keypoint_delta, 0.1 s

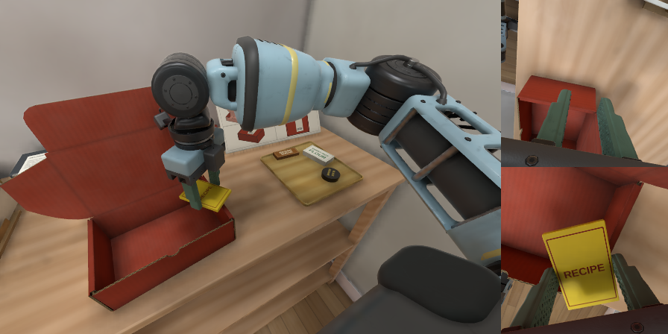R -91 288 276, 0 100 0, 39 -1 92, 58. L -402 218 135, 21 97 14, -55 -1 84, 30. Base. Head -29 39. Camera 1261, 0 63 78, 100 0 0

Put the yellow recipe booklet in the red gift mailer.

R451502473488500512512500488 L500500500500500500500500500 B500500500
